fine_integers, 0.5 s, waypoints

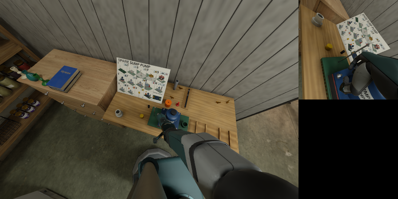R 51 410 955, 13 5 -99, -17 98 3, 14, tips 17 26 107, 17 68 108, 6 43 74. Base. Head 83 62. Camera -52 237 1635, 6 47 -88, 99 -12 0
5150,41010,95487,-2541,29988,663,1440,1718,2612,10687,1737,6768,10773,637,4335,7409,0,0,0,14507,10811

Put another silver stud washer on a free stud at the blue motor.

6827,44093,106122,-1878,30063,671,1449,1712,2587,10689,1738,6782,10768,637,4337,7422,0,0,5,14498,10811
